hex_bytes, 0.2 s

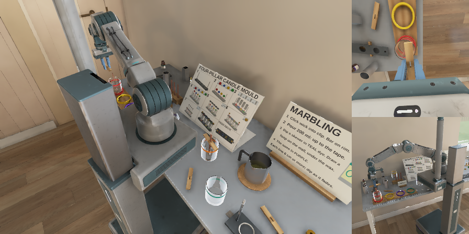R -448 581 1176, 1 100 1, -81 1 -58, 18. Base. Camera 784, -2 65 76, 100 2 0

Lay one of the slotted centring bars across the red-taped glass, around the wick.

82775A8947E480381AE55800800800
